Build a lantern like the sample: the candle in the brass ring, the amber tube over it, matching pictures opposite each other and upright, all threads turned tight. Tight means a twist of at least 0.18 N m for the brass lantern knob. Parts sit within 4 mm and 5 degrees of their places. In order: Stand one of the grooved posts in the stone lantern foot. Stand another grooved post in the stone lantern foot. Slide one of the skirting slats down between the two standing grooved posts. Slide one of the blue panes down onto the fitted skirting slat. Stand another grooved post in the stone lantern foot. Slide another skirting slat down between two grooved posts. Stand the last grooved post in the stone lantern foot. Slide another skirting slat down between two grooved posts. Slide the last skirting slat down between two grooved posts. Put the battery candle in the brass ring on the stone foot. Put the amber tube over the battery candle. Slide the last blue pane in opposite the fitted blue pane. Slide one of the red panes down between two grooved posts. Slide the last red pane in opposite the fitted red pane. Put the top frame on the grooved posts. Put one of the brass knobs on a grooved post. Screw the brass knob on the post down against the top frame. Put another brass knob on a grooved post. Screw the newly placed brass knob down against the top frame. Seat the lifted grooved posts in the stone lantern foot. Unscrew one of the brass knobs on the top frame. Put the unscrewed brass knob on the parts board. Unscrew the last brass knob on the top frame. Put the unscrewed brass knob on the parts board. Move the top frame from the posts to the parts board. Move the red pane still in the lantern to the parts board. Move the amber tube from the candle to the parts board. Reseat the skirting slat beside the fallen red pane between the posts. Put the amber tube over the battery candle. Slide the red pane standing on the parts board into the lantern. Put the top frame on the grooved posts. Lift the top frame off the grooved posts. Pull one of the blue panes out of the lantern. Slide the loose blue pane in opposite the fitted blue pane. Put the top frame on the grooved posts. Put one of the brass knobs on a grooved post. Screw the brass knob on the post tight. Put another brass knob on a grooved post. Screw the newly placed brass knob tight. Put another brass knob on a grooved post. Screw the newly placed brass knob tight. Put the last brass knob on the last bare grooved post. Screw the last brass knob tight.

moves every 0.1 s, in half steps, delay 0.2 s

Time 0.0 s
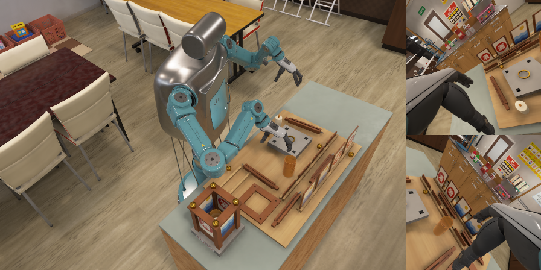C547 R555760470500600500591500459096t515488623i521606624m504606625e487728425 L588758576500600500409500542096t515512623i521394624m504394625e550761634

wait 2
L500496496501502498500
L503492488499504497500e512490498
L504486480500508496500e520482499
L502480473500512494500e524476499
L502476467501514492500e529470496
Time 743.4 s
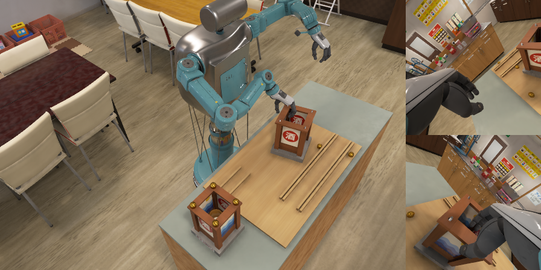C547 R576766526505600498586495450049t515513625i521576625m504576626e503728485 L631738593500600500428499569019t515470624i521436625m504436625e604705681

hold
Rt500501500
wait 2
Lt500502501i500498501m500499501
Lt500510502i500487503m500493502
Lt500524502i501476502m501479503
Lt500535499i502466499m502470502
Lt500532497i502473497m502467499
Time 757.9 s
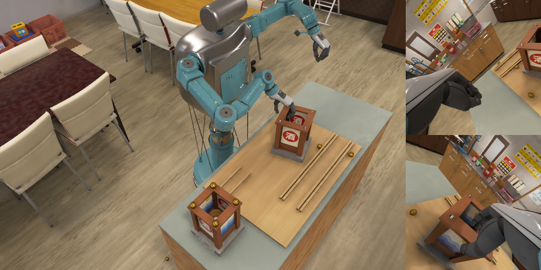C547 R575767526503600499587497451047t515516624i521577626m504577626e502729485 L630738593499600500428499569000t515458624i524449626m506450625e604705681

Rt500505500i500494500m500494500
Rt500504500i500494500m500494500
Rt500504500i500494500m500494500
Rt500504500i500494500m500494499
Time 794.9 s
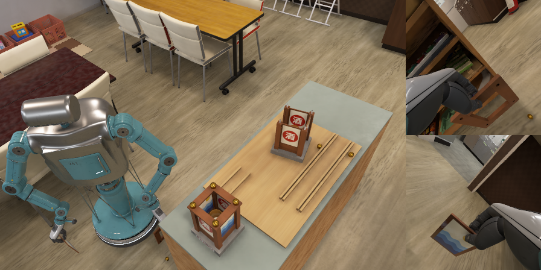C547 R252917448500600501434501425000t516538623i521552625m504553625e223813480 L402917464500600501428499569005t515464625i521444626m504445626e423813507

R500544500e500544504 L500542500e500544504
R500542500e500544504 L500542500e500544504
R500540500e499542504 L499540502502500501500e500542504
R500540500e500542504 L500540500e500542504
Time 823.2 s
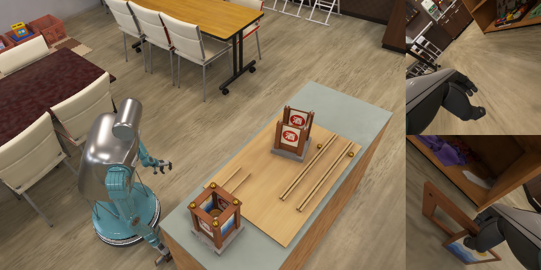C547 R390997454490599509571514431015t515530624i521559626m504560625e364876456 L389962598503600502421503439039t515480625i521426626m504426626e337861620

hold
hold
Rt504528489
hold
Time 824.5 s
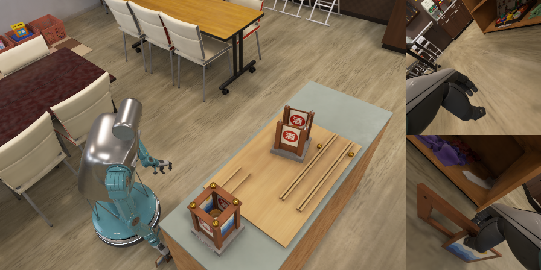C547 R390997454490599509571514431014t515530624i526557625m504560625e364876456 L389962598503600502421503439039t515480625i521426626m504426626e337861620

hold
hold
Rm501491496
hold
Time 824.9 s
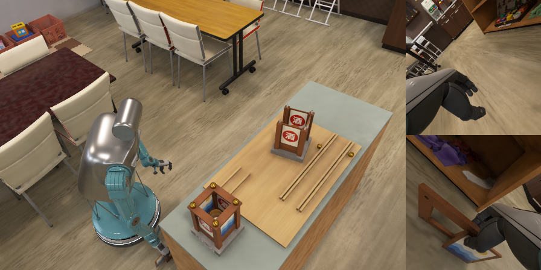C547 R390997454490599509571514431014t514530624i522557625m504559625e364876456 L389962598503600502421503439039t515480625i521426626m504426626e337861620

hold
Rt506529489
hold
hold
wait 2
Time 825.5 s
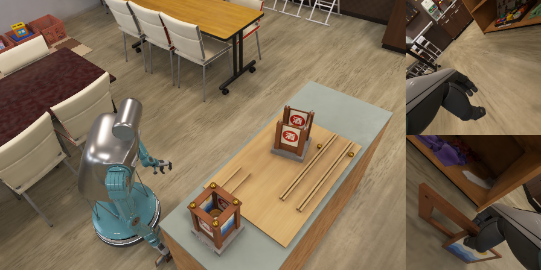C547 R390997454490599509571514431014t515530624i522557625m504559625e364876456 L389962598503600502421503439039t515480625i521426626m504426626e337861620

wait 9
Rt506529489
hold
hold
hold
hold
Ri497481491
hold
Ri499481492
Ri504483493m501494497
hold
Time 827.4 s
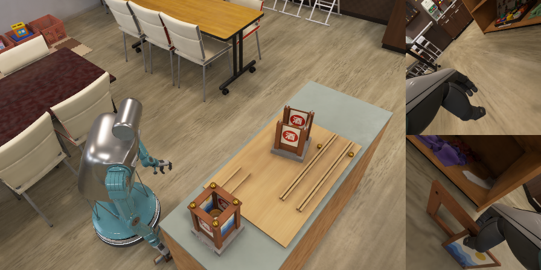C547 R390997454490599509571514431013t516530625i516558625m504557624e364876456 L389962598503600502421503439039t515480625i521426626m504426626e337861620

Rt504529488i503482492
R501500503t502529489i501480492
R501494503
R502488501t500528489i497479491
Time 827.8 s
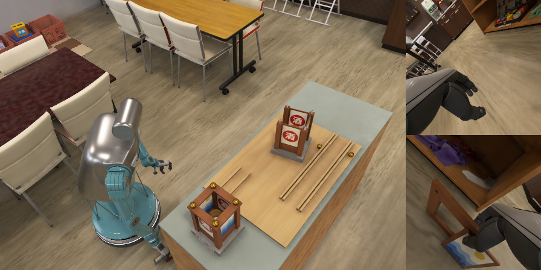C547 R389996454490599509571514431013t518530624i521558625m505557624e363876456 L389962598503600502421503439039t515480625i521426626m504426626e337861620

R503480499
R500474500t503529488i494481490m499491496
R500470500t504529489
R500472500i497481491
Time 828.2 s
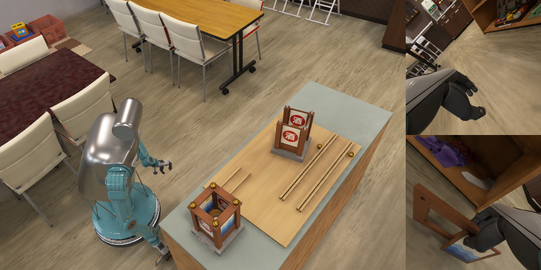C547 R390993454490599509571514431013t515530624i525557625m505560625e359875451 L389962598503600502421503439039t515480625i521426626m504426626e337861620

Ri503481493m501494498
Ri503481492
Rt502528489i501480492
Ri501479491
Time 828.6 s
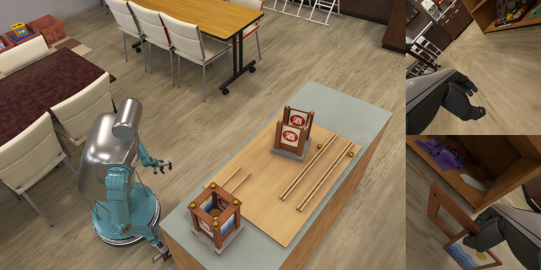C547 R389989454490599509571514431013t517530624i519559626m504558624e354873445 L389962598503600502421503439039t515480625i521426626m504426626e337861620

hold
Ri495480490m500491496
R500498500t505529489i490482491
Rt507529489i490482491m499489495
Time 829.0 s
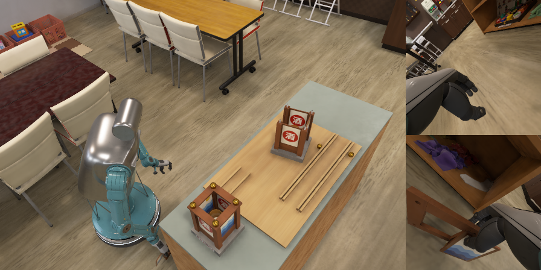C547 R390989454490599509571514431013t513530624i530554625m505561626e354873445 L389962598503600502421503439039t515480625i521426626m504426626e337861620

Rt509529489
hold
Ri495481491
Ri497481491m501492497
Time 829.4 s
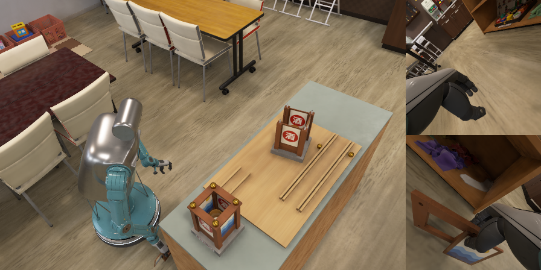C547 R390989454490599509571514431013t513530624i523556625m504559625e354873445 L389962598503600502421503439039t515480625i521426626m504426626e337861620

Ri496480490
Rt507530488i492480489
Ri494480490m500492496
Rt507530488i499481491m500494497
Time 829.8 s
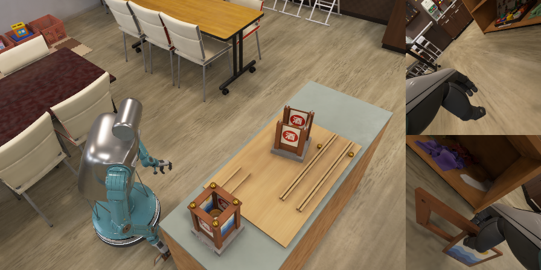C547 R390989454490599509571514431013t515529625i523557625m505558625e354873445 L389962598503600502421503439039t515480625i521426626m504426626e337861620

Rm500495498
Ri497480490
Ri492478489m500493497
Ri494479489m500492496
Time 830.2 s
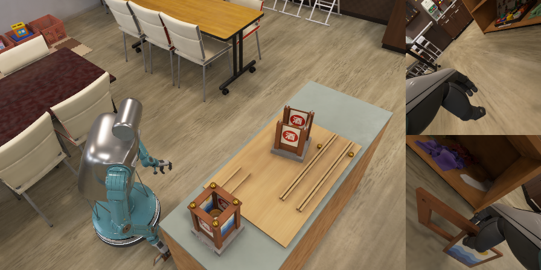C547 R390989454490599509571514431013t516529625i528555625m505559625e354873445 L389962598503600502421503439039t515480625i521426626m504426626e337861620

Ri500481492m500495498
Rt504530488i500481491m500496498
Ri501481492
Rt502529488i501480491
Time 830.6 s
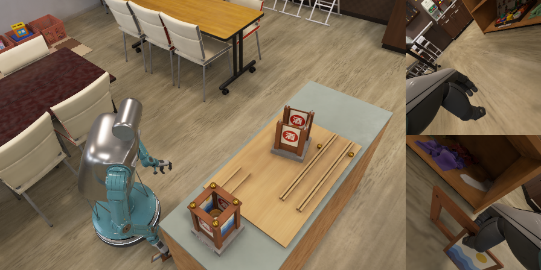C547 R390989454490599509571514431013t518530625i518558625m505556624e354873445 L389962598503600502421503439039t515480625i521426626m504426626e337861620

Rt502529489i496478490
Ri496478489m500494497
hold
Rt503528489i497479490
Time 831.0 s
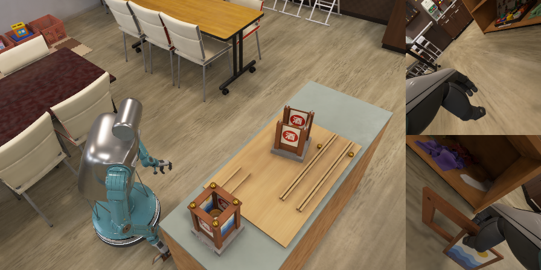C547 R390989454490599509571514431013t517530624i524558625m505558624e354873445 L389962598503600502421503439039t515480625i521426626m504426626e337861620

Ri501480491m500495498
hold
Ri495478490
Ri491478489m501491496
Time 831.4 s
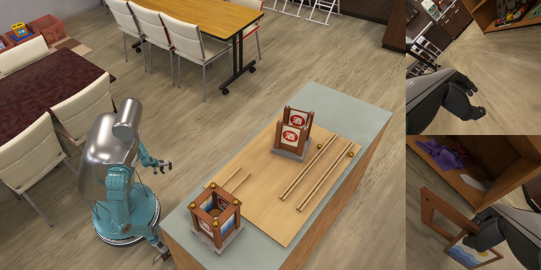C547 R390989454490599509571514431013t517530625i527556625m504559625e354873445 L389962598503600502421503439039t515480625i521426626m504426626e337861620

Ri492479489m501490496
Ri497480490m501492496
Ri499481491m500494498
hold
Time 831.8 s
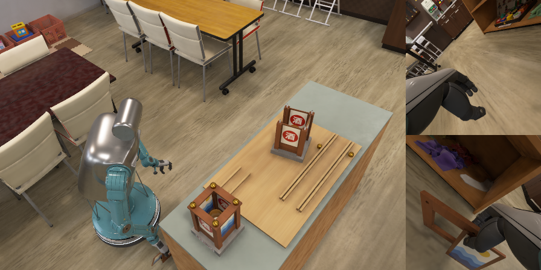C547 R390989454490599509571514431013t515530624i521557625m505558624e354873445 L389962598503600502421503439039t515480625i521426626m504426626e337861620

Ri497480490
Ri494479489
Rt506529488m500491496
Ri496480490
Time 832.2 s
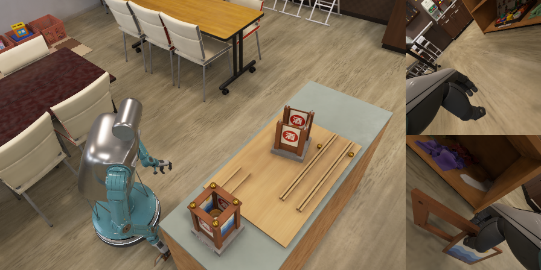C547 R390989454490599509571514431013t515530624i525556625m505560625e354873445 L389962598503600502421503439039t515480625i521426626m504426626e337861620

Ri499481492m500493497
Ri498480491
Ri496479490
Ri495478489
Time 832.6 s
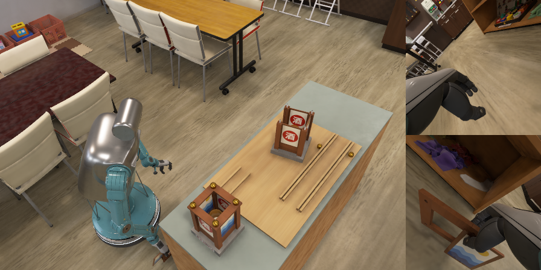C547 R390989454490599509571514431013t516530624i523557625m505559625e354873445 L389962598503600502421503439039t515480625i521426626m504426626e337861620

Ri492479489
Rt506529489i496479490m500492496
Ri499481491m500494497
hold
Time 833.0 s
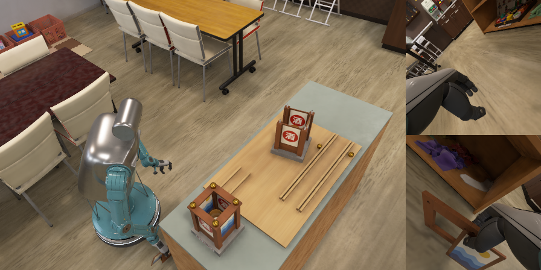C547 R390989454490599509571514431013t515530624i520557625m505558625e354873445 L389962598503600502421503439039t515480625i521426626m504426626e337861620

Ri501481492m500495498
Ri504483493
Ri502481492m500495498
Rt502528489i498479490m499493497
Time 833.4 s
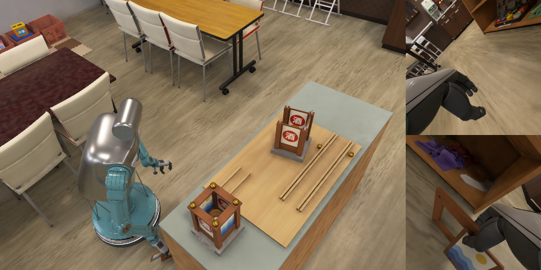C547 R390989454490599509571514431013t519530624i520558626m505557624e354873445 L389962598503600502421503439039t515480625i521426626m504426626e337861620

hold
Rt501527489i502480491m500494497
Rt500527489i504481492
Rt499527489
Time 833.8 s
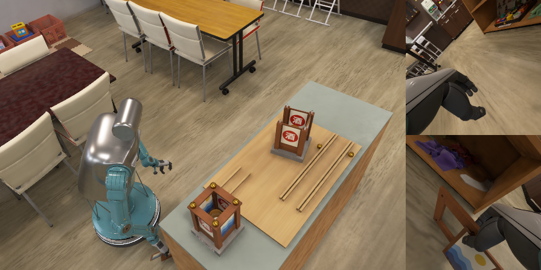C547 R390989454490599509571514431012t519531624i516558625m504556624e354873445 L389962598503600502421503439039t515480625i521426626m504426626e337861620

Ri500479491
hold
hold
Rt500527489i504481492
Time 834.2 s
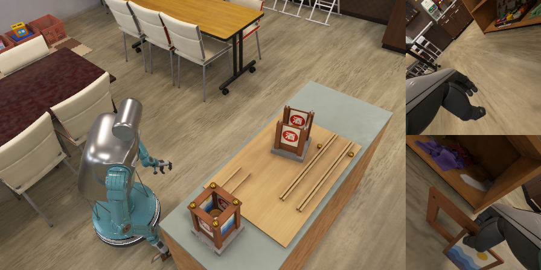C547 R390989454490599509571514431012t517531624i516558625m504557624e354873445 L389962598503600502421503439039t515480625i521426626m504426626e337861620

hold
Rt499527489
Ri502480491
hold
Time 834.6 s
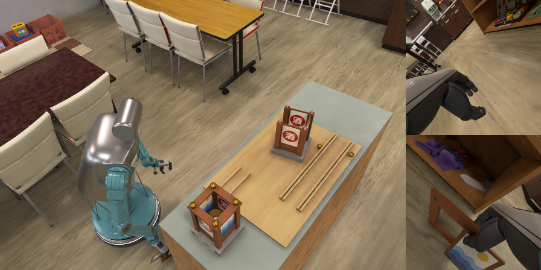C547 R390989454490599509571514431013t516531624i519559625m504558624e354873445 L389962598503600502421503439039t515480625i521426626m504426626e337861620

Ri499480491m500491496
Rt504527489
Rt507527490m500489495
hold
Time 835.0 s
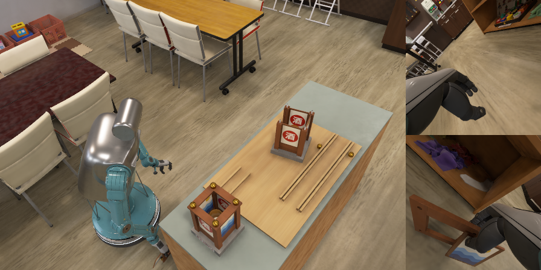C547 R390989454490599509571514431013t511531624i523556625m504560625e354873445 L389962598503600502421503439039t515480625i521426626m504426626e337861620

Ri499482492
hold
hold
Ri500482492
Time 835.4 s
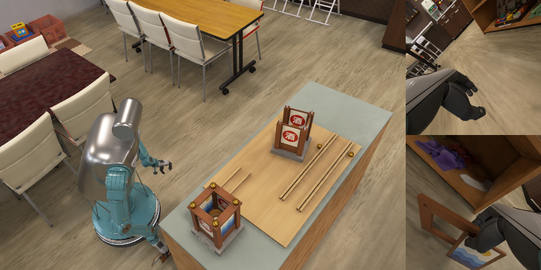C547 R390989454490599509571514431013t512530624i520557625m504559624e354873445 L389962598503600502421503439039t515480625i521426626m504426626e337861620

Rt507528489
hold
Ri496482491
Ri495481491
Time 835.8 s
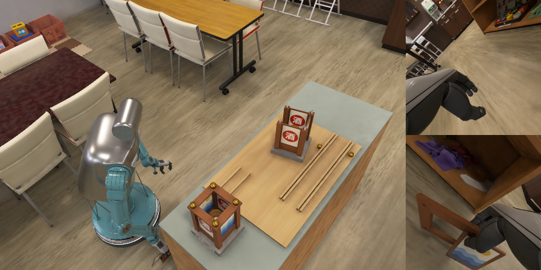C547 R390989454490599509571514431013t513530624i524556625m504558624e354873445 L389962598503600502421503439039t515480625i521426626m504426626e337861620

Rt506528489i497481491
Ri500482492
Rt506529489i493482491
Ri492482491m500490495
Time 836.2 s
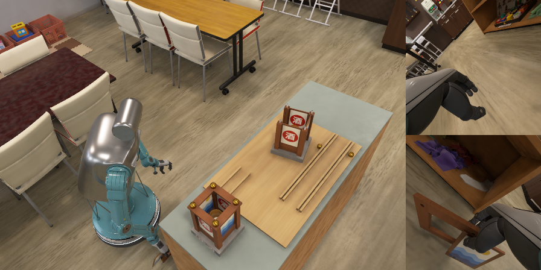C547 R390989454490599509571514431013t514529624i528554624m504558624e354873445 L389962598503600502421503439039t515480625i521426626m504426626e337861620

hold
Rt507530489i492482491
Ri495482491
Ri497482492m501492496
